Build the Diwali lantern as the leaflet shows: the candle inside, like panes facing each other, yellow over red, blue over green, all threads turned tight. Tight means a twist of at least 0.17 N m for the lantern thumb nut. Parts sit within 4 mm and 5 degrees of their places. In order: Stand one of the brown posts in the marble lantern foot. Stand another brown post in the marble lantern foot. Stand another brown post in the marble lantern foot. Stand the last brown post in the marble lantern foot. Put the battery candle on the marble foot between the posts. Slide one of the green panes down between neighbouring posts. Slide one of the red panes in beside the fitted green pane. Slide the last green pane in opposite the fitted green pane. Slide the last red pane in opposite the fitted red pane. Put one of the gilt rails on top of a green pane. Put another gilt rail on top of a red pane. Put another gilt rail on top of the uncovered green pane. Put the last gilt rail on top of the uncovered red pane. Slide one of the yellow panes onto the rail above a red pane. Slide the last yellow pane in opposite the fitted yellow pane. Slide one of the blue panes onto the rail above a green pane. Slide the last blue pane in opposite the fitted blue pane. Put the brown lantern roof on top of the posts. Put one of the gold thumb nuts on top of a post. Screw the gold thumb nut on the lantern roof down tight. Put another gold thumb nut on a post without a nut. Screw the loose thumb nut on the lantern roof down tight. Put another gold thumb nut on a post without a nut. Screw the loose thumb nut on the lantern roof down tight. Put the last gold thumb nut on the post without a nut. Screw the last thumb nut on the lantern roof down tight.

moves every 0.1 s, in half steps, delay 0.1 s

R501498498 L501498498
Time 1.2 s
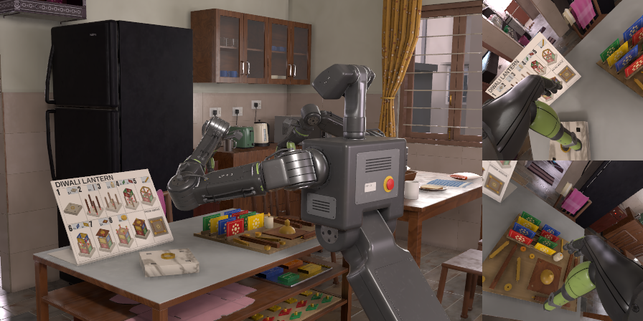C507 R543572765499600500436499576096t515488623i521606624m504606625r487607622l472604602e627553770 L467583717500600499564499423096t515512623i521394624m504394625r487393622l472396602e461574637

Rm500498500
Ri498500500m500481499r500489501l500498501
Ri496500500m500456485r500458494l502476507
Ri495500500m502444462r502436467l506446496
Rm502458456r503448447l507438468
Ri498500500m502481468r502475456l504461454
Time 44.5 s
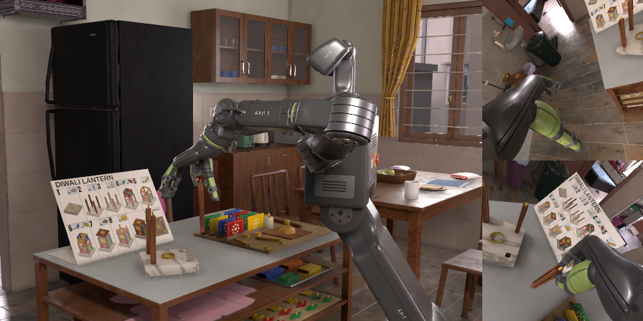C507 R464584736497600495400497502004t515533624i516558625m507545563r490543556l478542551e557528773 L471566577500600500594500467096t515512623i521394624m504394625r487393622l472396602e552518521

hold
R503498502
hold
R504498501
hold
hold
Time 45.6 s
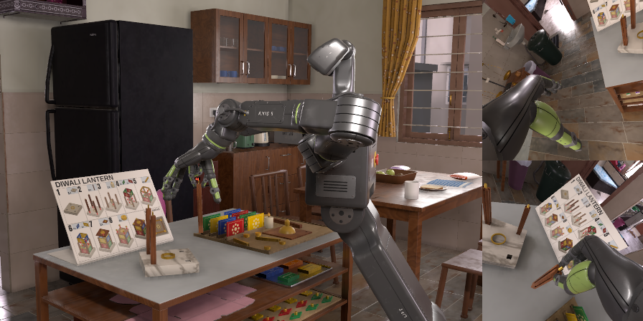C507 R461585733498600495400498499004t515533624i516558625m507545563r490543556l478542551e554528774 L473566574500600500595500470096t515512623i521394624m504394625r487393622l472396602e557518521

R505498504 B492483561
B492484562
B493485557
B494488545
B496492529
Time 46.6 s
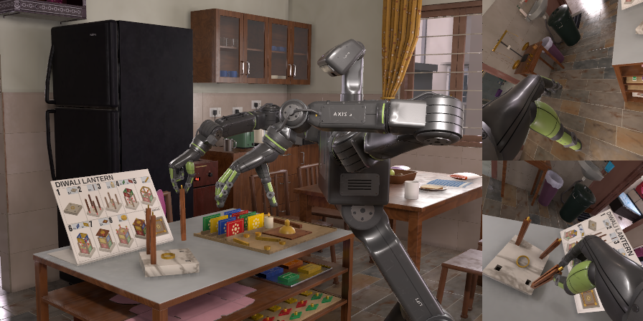C507 R449585708499600495404497473004t515533624i516558625m507545563r490543556l478542551e528528772 L503566558500600500600500496096t515512623i521394624m504394625r487393622l472396602e598518529

hold
R504504501499500502500
R502512497496500502500
R501518496496500502500
R501516496496500502500
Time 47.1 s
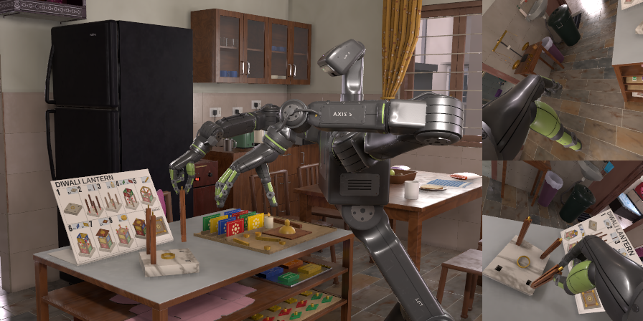C507 R450586708498600493404496473004t515533624i516558625m507545563r490543556l478542551e528529772 L503566558500600500600500496096t515512623i521394624m504394625r487393622l472396602e598518529

R502514497496498502500
R504512498496498502500
R503508500
hold
hold
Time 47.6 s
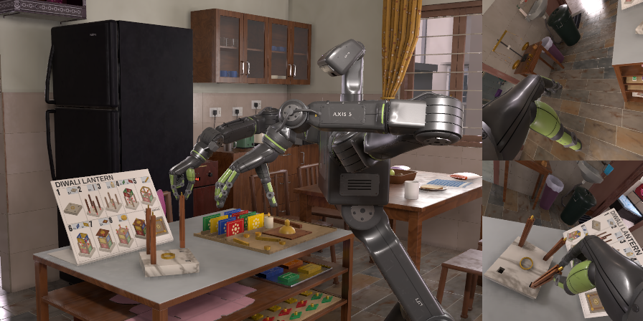C507 R449590707497599490404494472004t515533624i516558625m507545563r490543556l478542551e528532772 L503566558500600500600500496096t515512623i521394624m504394625r487393622l472396602e598518529

hold
R503500500499500502500
R503504500
R502508501
R500508500
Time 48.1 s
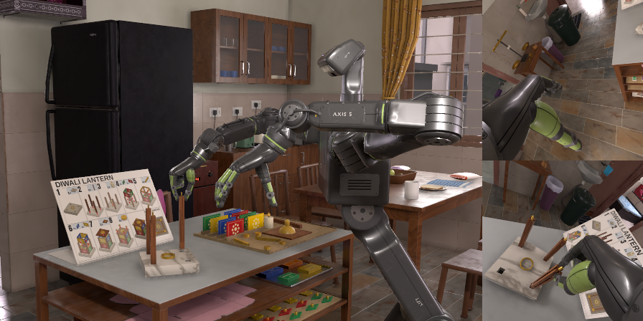C507 R449591707496599490404494472004t515533624i516558625m507545563r490543556l478542551e528532772 L503566558500600500600500496096t515512623i521394624m504394625r487393622l472396602e598518529

R500508500497500500500
R502510501
R503510502
R503508502
R503512502
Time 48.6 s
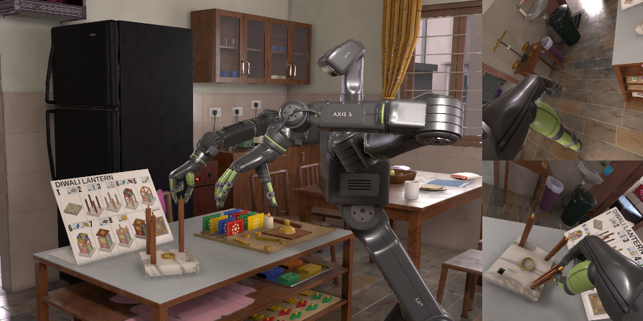C507 R449593707496599488404493472004t515533624i516558625m507545563r490543556l478542551e528534772 L503566558500600500600500496096t515512623i521394624m504394625r487393622l472396602e598518529

R502498501
hold
hold
hold
hold
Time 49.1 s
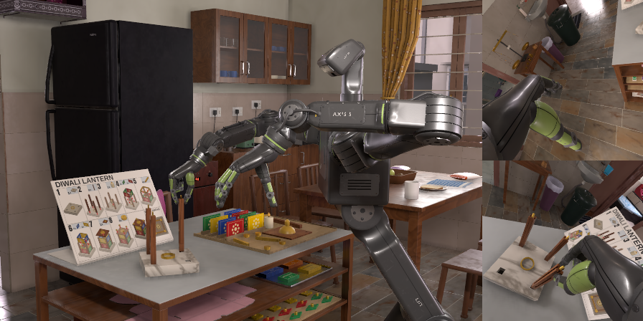C507 R449594707496599489404493472004t515533624i516558625m507545563r490543556l478542551e528534772 L503566558500600500600500496096t515512623i521394624m504394625r487393622l472396602e598518529

hold
R503492502
R502488501
R502486501
R503488500
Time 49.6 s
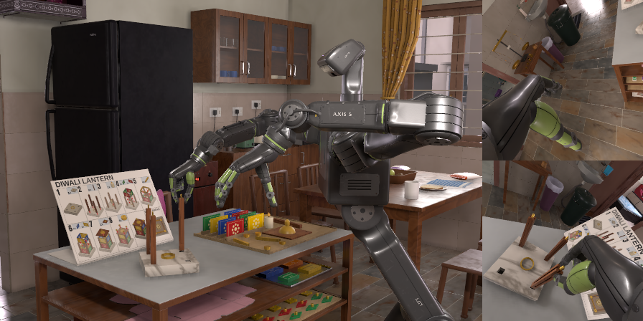C507 R449593707496599489404493472004t515533624i516558625m507545563r490543556l478542551e528533772 L503566558500600500600500496096t515512623i521394624m504394625r487393622l472396602e598518529

R503492500
R502496501
hold
hold
hold
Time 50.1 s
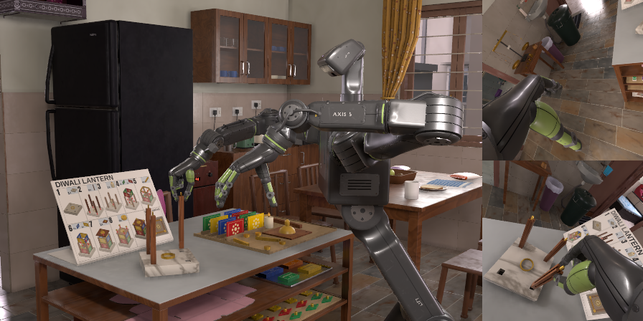C507 R449591707496599489404493472004t515533624i516558625m507545563r490543556l478542551e528533772 L503566558500600500600500496096t515512623i521394624m504394625r487393622l472396602e598518529

R504502501
R504506501
R503508502
R503508502500502500500
R503508502
R502508501
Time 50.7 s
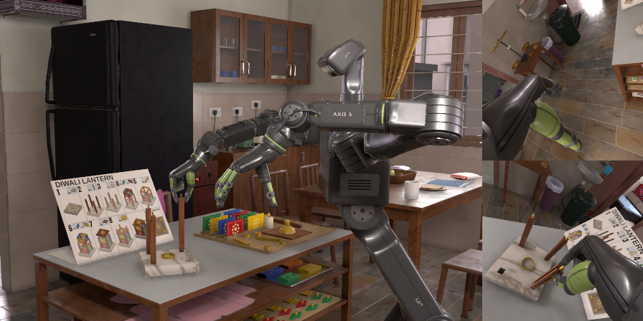C507 R449593707496599489404493473004t515533624i516558625m507545563r490543556l478542551e528534772 L503566558500600500600500496096t515512623i521394624m504394625r487393622l472396602e598518529

R502508501
R502508501
R503508500
R503508500
R502508501
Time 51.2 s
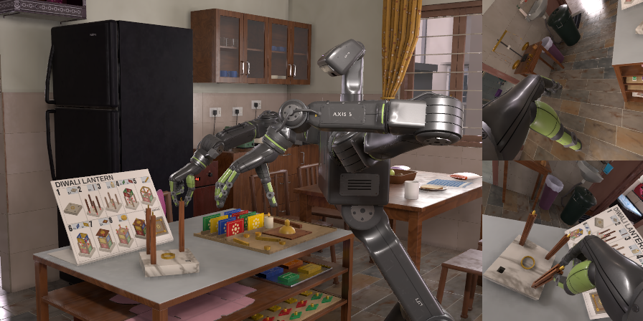C507 R449596707496599489404493473004t515533624i516558625m507545563r490543556l478542551e528535772 L503566558500600500600500496096t515512623i521394624m504394625r487393622l472396602e598518529

R502508501
R502508501
R503508502
R503508502
R503508500
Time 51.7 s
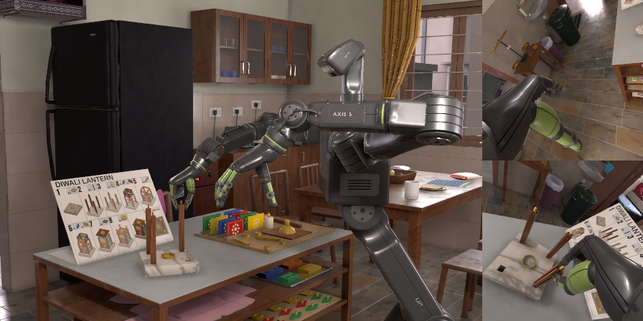C507 R449599707496599489404493473004t515533624i516558625m507545563r490543556l478542551e528536772 L503566558500600500600500496096t515512623i521394624m504394625r487393622l472396602e598518529

hold
hold
hold
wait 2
R503496502
hold
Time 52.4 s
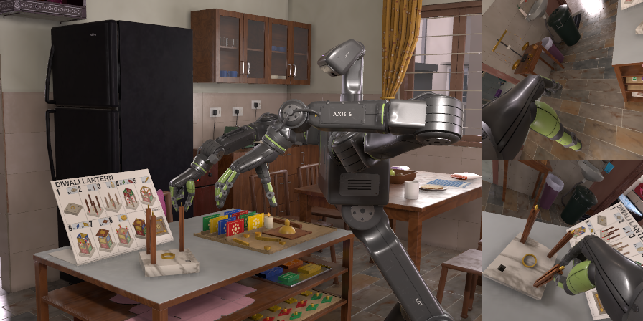C507 R449600707496599489404493473004t515533624i516558625m507545563r490543556l478542551e527537772 L503566558500600500600500496096t515512623i521394624m504394625r487393622l472396602e598518529

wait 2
Rt501508498i501492498
R502496501t500501500i500499500
Rt500498500i500502500
Rt500496500i500504500
Rt500494500i499507499m500500502r500499502l500499501
Rt500494500i499507499m500500504r500500504l501498505
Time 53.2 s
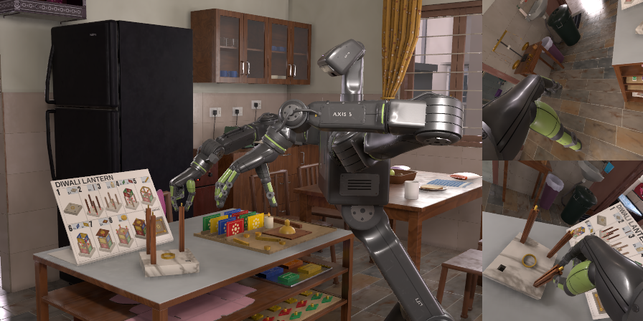C507 R449600707496599489404493473008t515530624i516562626m507545563r490543556l478542551e527537772 L503566558500600500600500496096t515512623i521394624m504394625r487393622l472396602e598518529

Rt500497500i499504500m500499504r500499504l500499503
Rm500499507r500497504l501498505
Rm500500504r500498504l501499504
Rm499501504r500498504
R502486501m499500502r500500502l500500502
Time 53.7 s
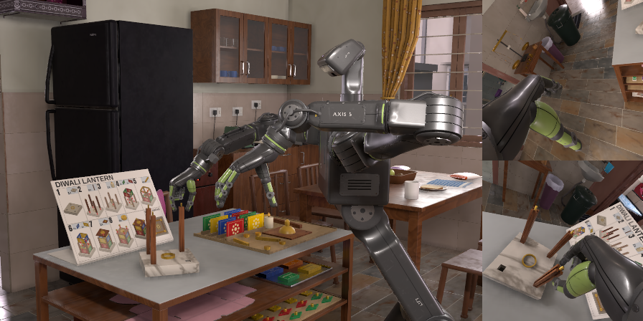C507 R449600707496599489404493473015t515526624i515568626m507544570r490540563l479539558e527537772 L503566558500600500600500496096t515512623i521394624m504394625r487393622l472396602e598518529

R504466501m500500502r500500502
R512454514500508500500m500500502l500500501e518478513
R527454537500520500500m500500502r500500502e532476521
R544472566500536497500
R559504592500550497500
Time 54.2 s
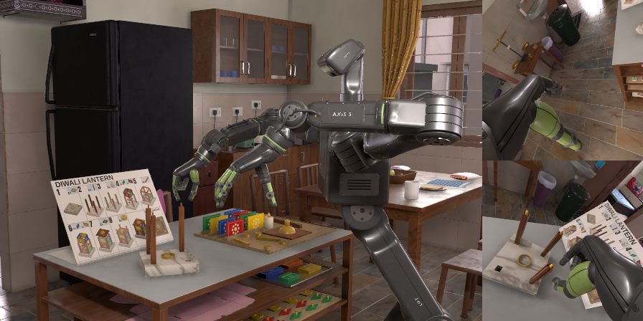C507 R453591712495599489402493483015t515526624i515567626m506544573r490540566l479539559e531533775 L503566558500600500600500496096t515512623i521394624m504394625r487393622l472396602e598518529

R567524608500560497500m500500501
R571532610499562494500
R569530609499562494500
R567530608501562496500
R569530606501562496500
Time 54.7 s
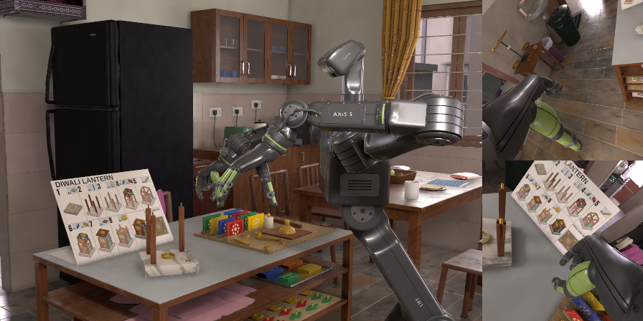C507 R471598741493599491408497538015t515526624i515567626m506543574r490540566l479539559e552538786 L504566559500600500600500496096t515512623i521394624m504394625r487393622l472396602e598518529

R570530608501562496500
R569530609501562496500
R567532608501560496500
R567532608501560496500
R567530608499562494500
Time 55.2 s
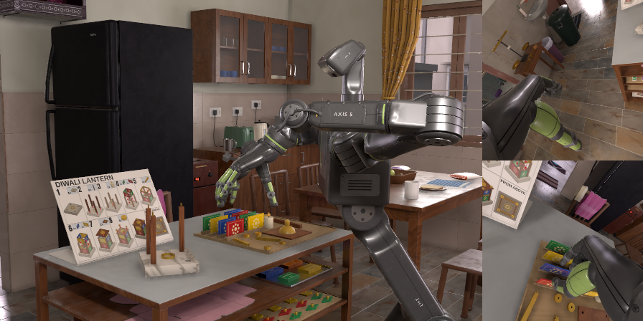C507 R489606770492600495444500583015t515526624i515567626m506543574r490540566l479539559e571541789 L504566559500600500600500496096t515512623i521394624m504394625r487393622l472396602e598518529

R567530608499562494500
R567530608501562496500
R566528607502560494500
R566528607501560496500
R567530608501562496500
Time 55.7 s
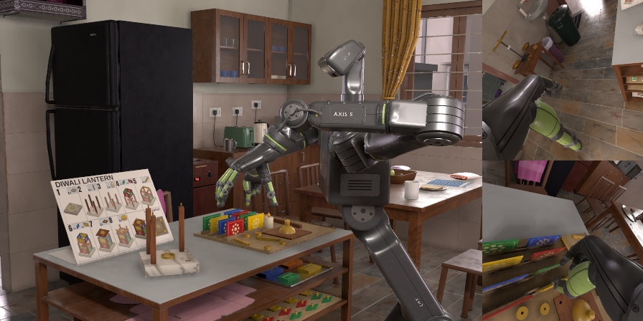C507 R508615800494600498498502600015t515526624i515567626m506543574r490540566l479539559e582542790 L504566559500600500600500496096t515512623i521394624m504394625r487393622l472396602e598518529

R567530605501562496500
R566528607501560496500
R566528607501560496500
R564530603501560496500
R560530598501556496500
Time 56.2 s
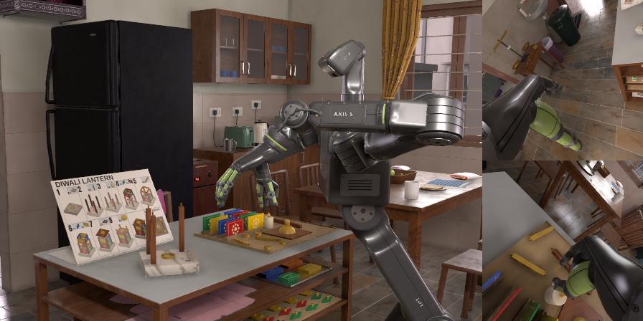C507 R526624830497600499554503584015t515526624i515567626m506543574r490540566l479539559e582542790 L504566559500600500600500496096t515512623i521394624m504394625r487393622l472396602e598518529

R546532576501544496500
R527534542501524498500e454508499
R509528514503508500500e471504499
R500512503e486500502
R498500499
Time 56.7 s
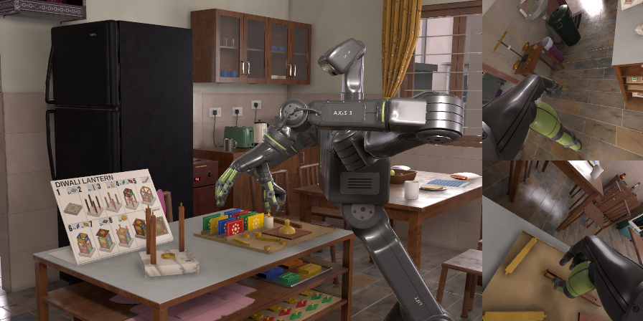C507 R534633844498600500574501567015t515526624i515567626m506544574r490540566l479539559e571544789 L504566559500600500600500496096t515512623i521394624m504394625r487393622l472396602e598517529

R501496498500500500500
hold
hold
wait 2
R496498495
hold
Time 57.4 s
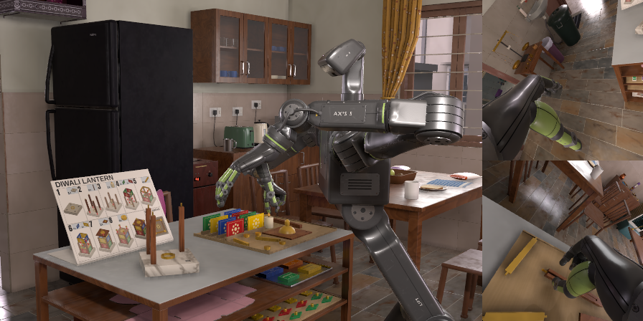C507 R535633844498600500574501567015t515526624i515567626m506544574r490540566l479539559e570544789 L504566559500600500600500496096t515512623i521394624m504394625r487393622l472396602e598518529

hold
hold
R498508499
R497520500
R497526500
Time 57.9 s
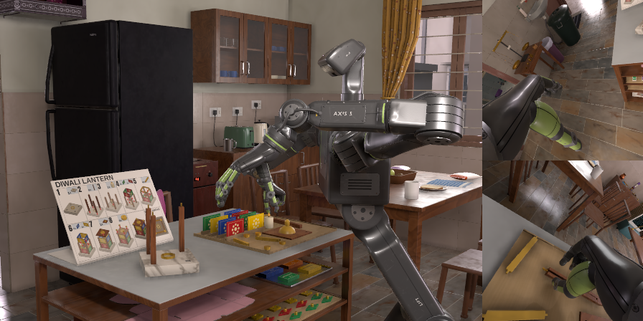C507 R534633843498600500575501567015t515526624i515567626m506544574r490540566l479539559e569544789 L504566559500600500600500496096t515512623i521394624m504394625r487393622l472396602e598518529

R498526499
R500524497
R501520498
R500510500
hold
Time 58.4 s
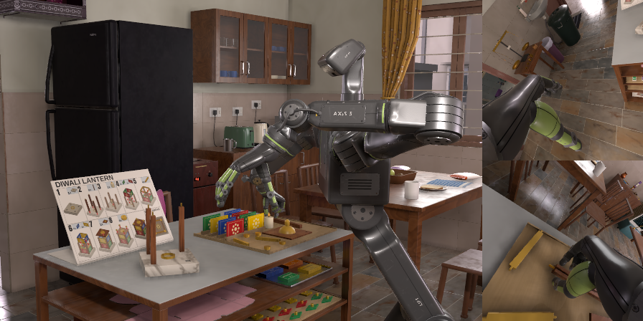C507 R534641843498600500575501567015t515526624i515567626m506544574r490540566l479539559e564547788 L504566559500600500600500496096t515512623i521394624m504394625r487393622l472396602e598518529

hold
Rt500504501i501494500
Rt500504500
Rt500504500i501494500
Rt500505500i501494500
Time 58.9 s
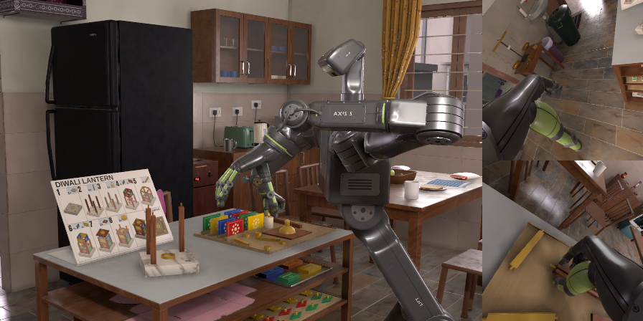C507 R534641843499600500575501567009t515529624i515563626m506544574r490540566l479539559e564547788 L504566559500600500600500496096t515512623i521394624m504394625r487393622l472396602e598518529

Ri500494500
Rt500504500i501493500
R500500497t500502499i500496498
Rt500505498i501494497m500500498r500501498l500500498
R500498497i501495498m500500497r500500497
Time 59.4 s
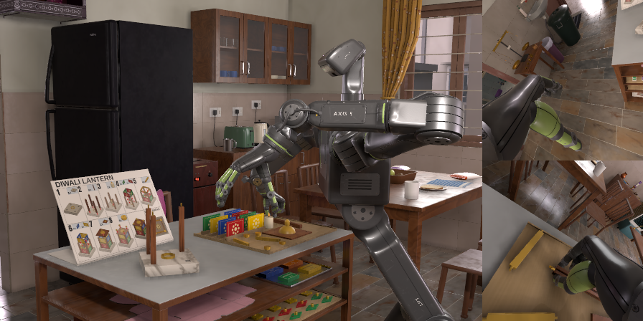C507 R534641843498600500574501567005t515531625i516559626m506544574r490540566l479539559e564547788 L504566559500600500600500496096t515512623i521394624m504394625r487393622l472396602e598518529

R500480500l501500497
R500458500t501504499m500500497r500500497
R501436498
R501420498m500500497r500501498l500501498
R501412498
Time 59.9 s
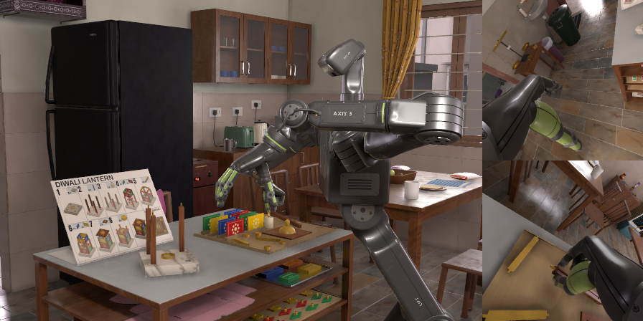C507 R534631843498600500574501567005t515532624i516559626m506544570r490540562l479539556e569544789 L504566559500600500600500496096t515512623i521394624m504394625r487393622l472396602e598518529

R500412497
R498412499
R498412499
R500412500
R500416500
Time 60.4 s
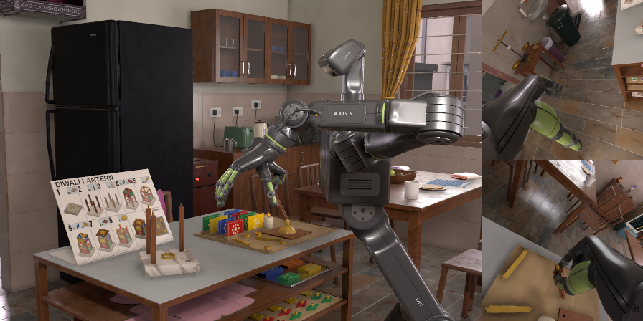C507 R534607843498600500574501567005t515531624i516558626m506544568r490541561l479540555e581541790 L504566559500600500600500496096t515512623i521394624m504394625r487393622l472396602e598518529

R500432497
R500454497
R498476499
R498490499
hold
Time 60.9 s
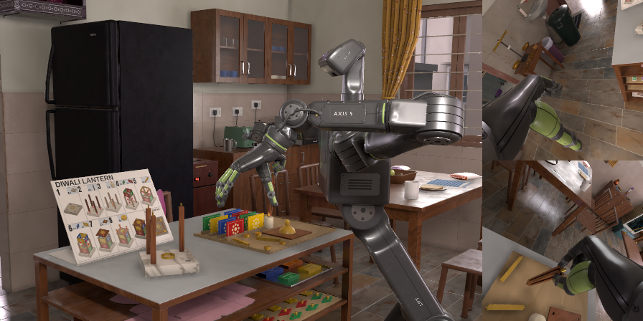C507 R534594843498600500574501567005t515531624i516558626m506544568r490541561l479540555e583541789 L504566559500600500600500496096t515512623i521394624m504394625r487393622l472396602e598518529

hold
R498476496t500506499i500494498
R495452489500496500500t500511497i501489496m500500499r500501499
R484434464500484500500t501516495i502485494m500500497r500501498l500500498
R469430433500470500500r500500497
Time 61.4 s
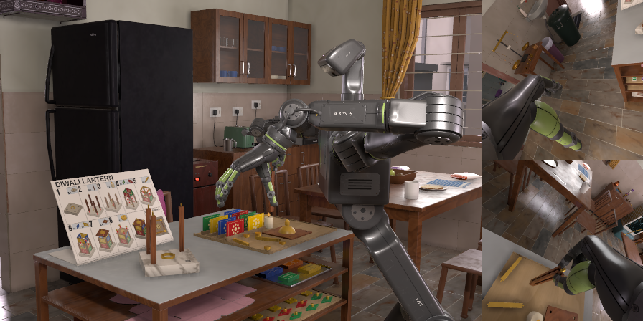C507 R534588842498600500573501569004t515532624i516558625m506544568r490541561l479540555e584541789 L504566559500600500600500496096t515512623i521394624m504394625r487393622l472396602e598518529

R456442404502456501500t502517495i503485495m500500497r500501497l500501498e524506495
R446462387499448502500m500500497l500501498e515508496
R444474380499444502500m500501498r499501498e506506499
R442480379500442500500
R444482380500444500500
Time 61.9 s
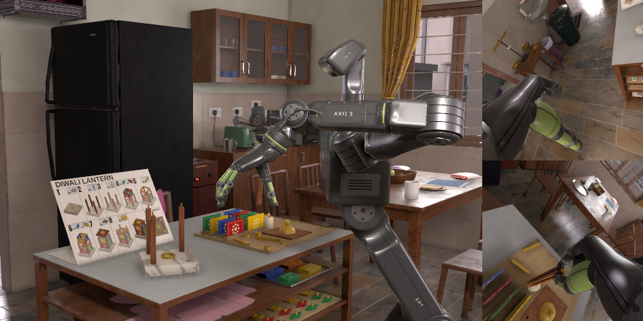C507 R521576814497600501536501593003t515533624i517558626m507545564r490542557l478541552e588542789 L504566559500600500600500496096t515512623i521394624m504394625r487393622l472396602e598518529

R442484379499444502500
R442488379497442500500
R442490379497442500500
R440492378499442502500
R440496378499442502500
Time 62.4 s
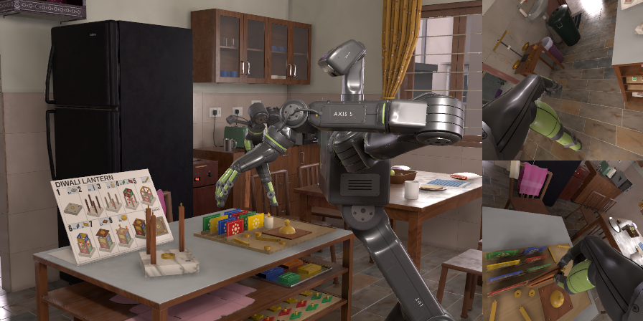C507 R506572782496600500483500599003t515533624i517558626m507545564r490542557l478541551e581540790 L504566559500600500600500496096t515512623i521394624m504394625r487393622l472396602e598518529

R442498379499442502500
R442502379497444500500e427480489
R442504379497444500500
R442506382499444502500t503515495i502483493m500500499r500501499
R444512380499442502500
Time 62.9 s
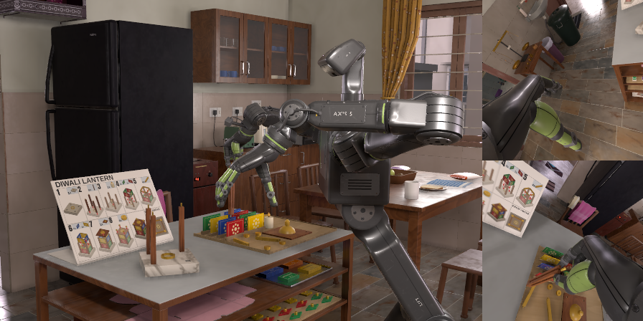C507 R490572749496600498435499576003t515533624i517558626m507545564r490542557l478541551e561535788 L504566559500600500600500496096t515512623i521394624m504394625r487393622l472396602e598518529

R444512380499442502500
R442514382499444502500e417490465
R444518383500444503500e423492464
R444520383499444504500e426496459
R444524383498444503500i501485494
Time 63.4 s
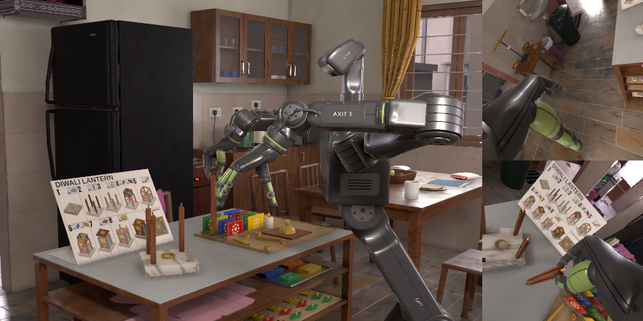C507 R475576717496600497405497532003t516533624i518558626m507545563r490543556l478541551e539533779 L503566558500600500600500496096t515512623i521394624m504394625r487393622l472396602e598518529

R443526385499444502500
R444528386499444502500
R448528391499448502500
R452530403498454503500e447516444
R469536438498468503500e467514461
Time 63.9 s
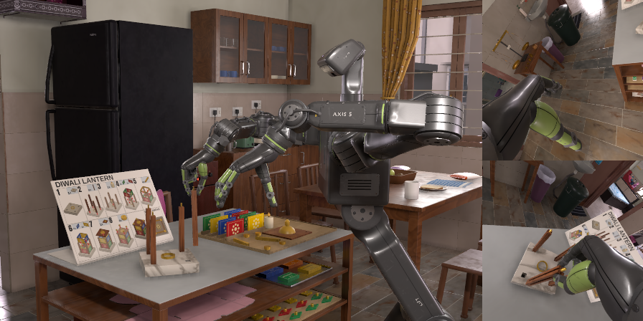C507 R460584685498600496402497482003t516533624i517558626m507545563r490543556l478541551e519536764 L503566558500600500600500496096t515512623i521394624m504394625r487393622l472396602e598518529

R487538473499486502500
R496524495499496502500
hold
hold
hold
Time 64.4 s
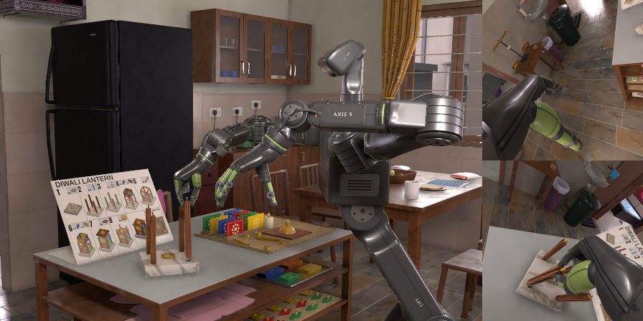C507 R457590679497600495404496472003t516533624i517558626m507545563r490543556l478541551e514539759 L503566558500600500600500496096t515512623i521394624m504394625r487393622l472396602e598518529

hold
hold
R505498504
R505498506
hold
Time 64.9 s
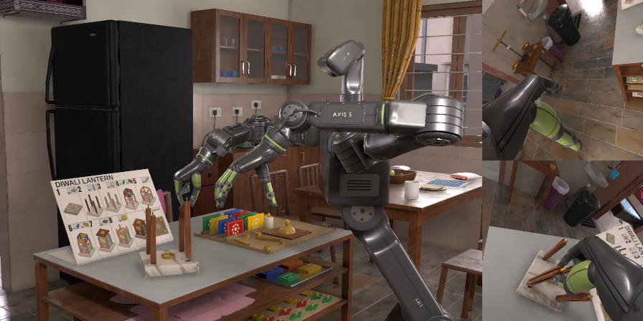C507 R457590679497600495404496472003t516533624i517558626m507545563r490543556l478541551e514539759 L503566558500600500600500496096t515512623i521394624m504394625r487393622l472396602e598518529

hold
hold
R504500501505500504500
R504504501509500504500
R504502501509500504500
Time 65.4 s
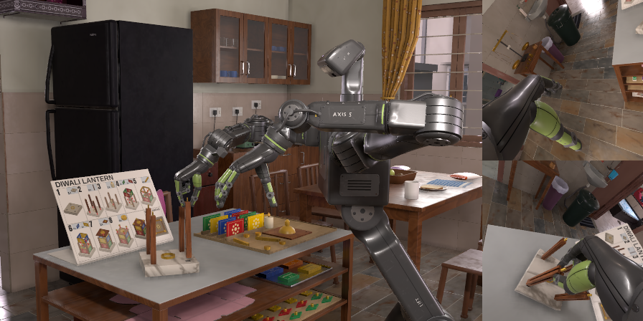C507 R457591680496600498404495472003t516533624i517558626m507545563r490543556l478541551e514539759 L503566558500600500600500496096t515512623i521394624m504394625r487393622l472396602e598518529

hold
hold
hold
R502502501502500501500
R502506501503500502500
